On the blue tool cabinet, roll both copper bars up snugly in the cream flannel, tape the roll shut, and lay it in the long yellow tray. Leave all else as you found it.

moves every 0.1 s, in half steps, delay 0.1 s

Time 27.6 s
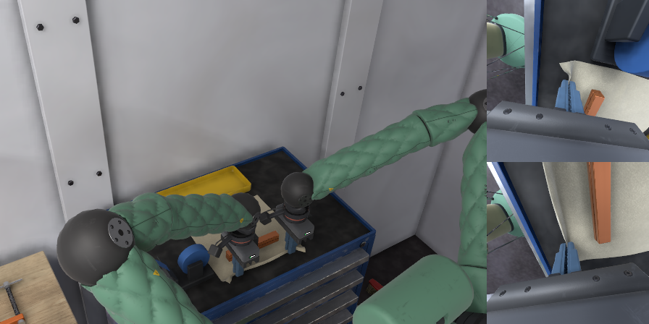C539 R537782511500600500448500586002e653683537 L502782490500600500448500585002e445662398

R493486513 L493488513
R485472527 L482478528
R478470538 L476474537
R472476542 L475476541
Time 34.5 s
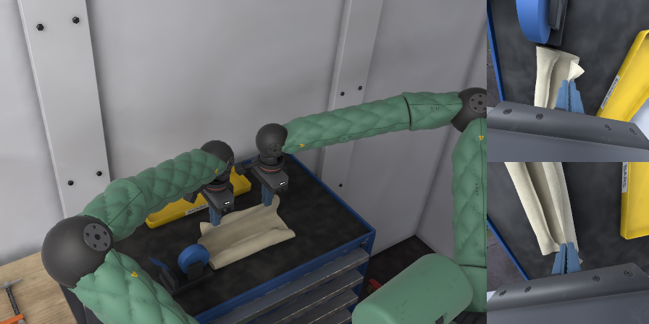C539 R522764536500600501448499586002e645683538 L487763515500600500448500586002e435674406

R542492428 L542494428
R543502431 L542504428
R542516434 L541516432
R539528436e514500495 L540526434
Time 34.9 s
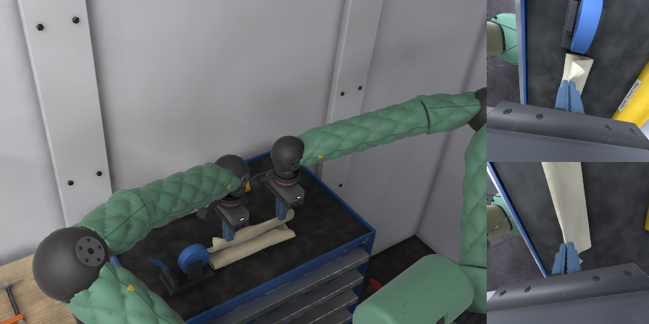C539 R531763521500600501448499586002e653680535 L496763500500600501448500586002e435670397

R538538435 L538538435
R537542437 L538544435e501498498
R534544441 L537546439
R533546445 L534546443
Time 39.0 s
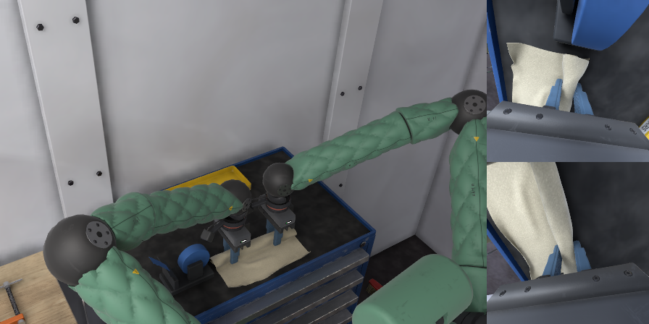C539 R527784522500600500449500586023e644686540 L497784505500600500449500586023e435675408

hold
R501496498 L501496498
R500482500 L500482500
R497464505 L497464505
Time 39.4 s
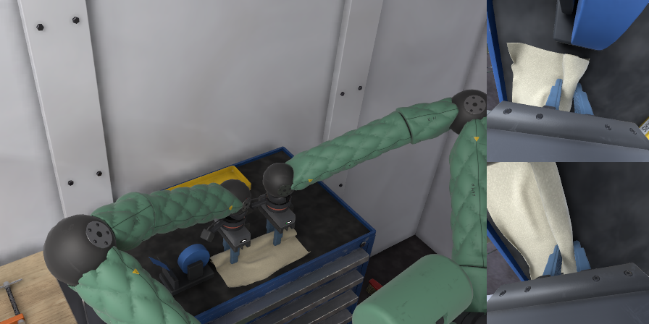C539 R527784522500600500449500586023e644686540 L497784505500600500449500586023e435675408

R489438518 L489438518
R479420532e492486492 L481420532
R471414546 L471416546
R464424557 L466426557
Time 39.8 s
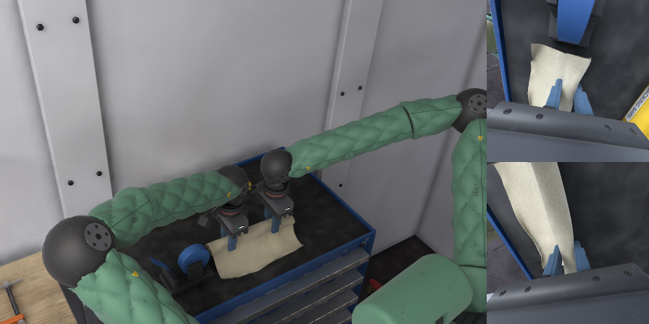C539 R524773527500600500449500586022e645683538 L495773509500600500449500586023e435674406

R457438569 L459440570
R456456573 L456456573
R459476570 L459476568
R470494552 L470496552
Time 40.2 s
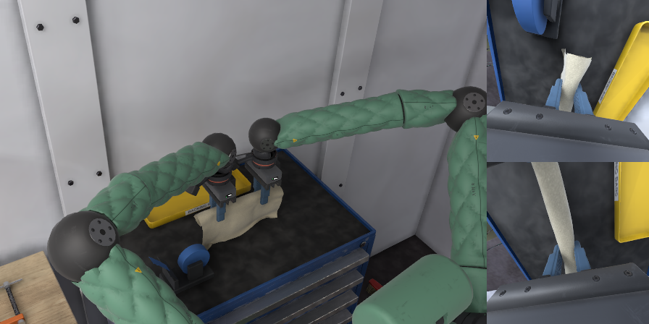C539 R516761541500600499449501586022e640683538 L486761523501600500449501586023e436674410

R499516502 L499514502
R530532448e510504503 L532530448e498500493
R548540420e520502501 L548540420
R545542421e515508504 L547544421
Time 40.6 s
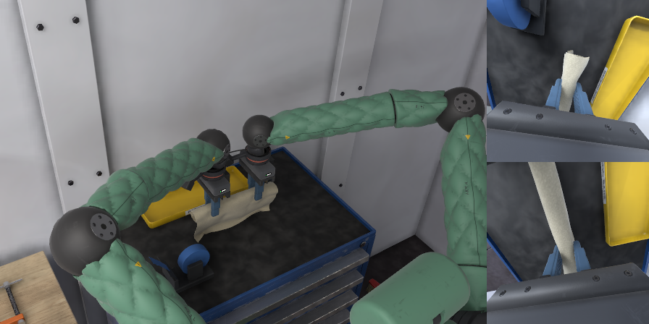C539 R514765543500600500449500586022e639684539 L485764525500600500449500586023e436675412

R541556432e508514510 L541556432
R534564443e501518513 L534564443
R524554457e495516513 L525554459
R516540469e491516510 L518540472
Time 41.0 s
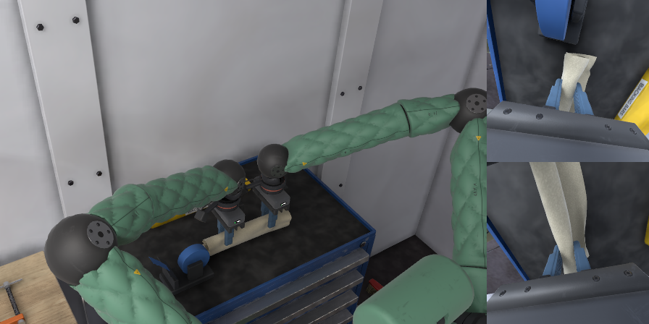C539 R523776528500600500449499586022e644684539 L494776510500600500448500586023e435674408

R511522482e489512510 L511520482
R507516487500500500515 L507516487500500500515
R504506493 L504506493
hold
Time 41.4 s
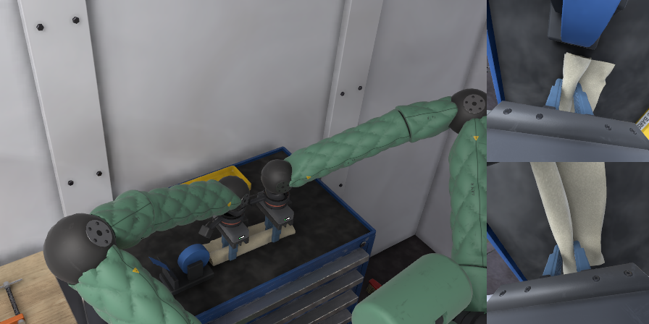C539 R526783524500600500449500586023e644685540 L496783506500600500448500586023e435675409

hold
R500496500 L500496500
R501482498 L500482500
R501464498 L501464498
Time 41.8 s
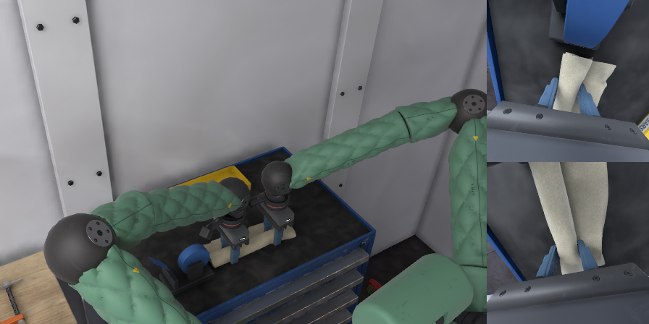C539 R526784524500600500449500586037e644685540 L497784506500600500449500586038e435675409

R501452496 L501452496
R500450500 L501450498
R497464512 L492464508
R490486529500500500480 L480486522500500500481
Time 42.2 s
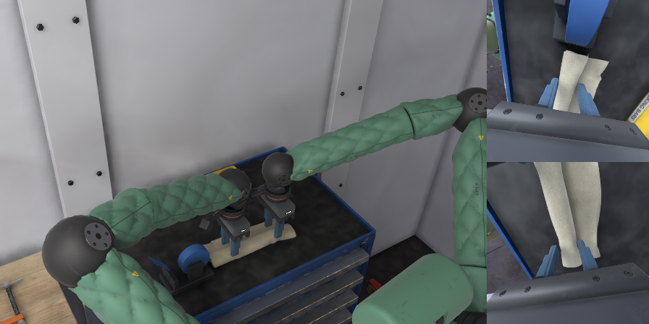C539 R526775524500600500449500586037e646683538 L497775506500600500449500586038e435673406

R481500555 L458500543
R476506574 L446506556
R483514558 L458514543
R491520525 L480520520
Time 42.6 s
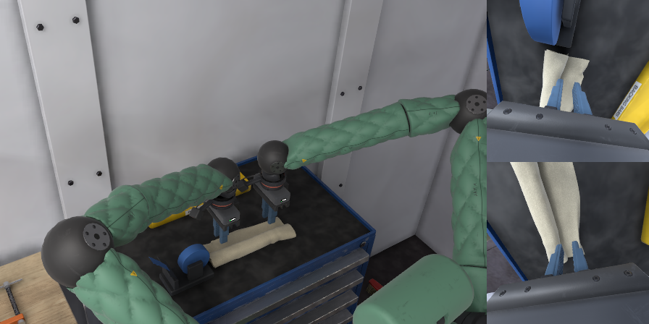C539 R522774535500600500449500586017e644686540 L489774514500600500449500586019e433676409

R499510504 L496510501
Re487506503 L501500496
hold
hold
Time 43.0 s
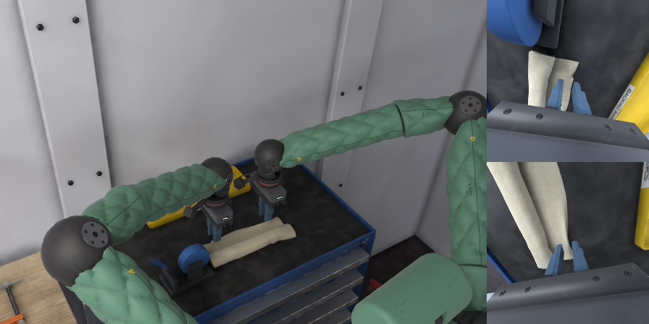C539 R521777538500600500449500586017e643687541 L486777517500600500449500586019e433678410

hold
hold
L502498499
hold
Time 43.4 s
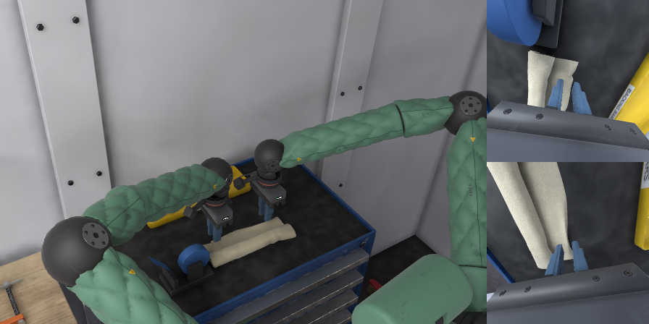C539 R521777539500600500449500586017e643687541 L486777517500600500449500586019e433678410

hold
hold
R501498498
hold
R503510495 L500510500
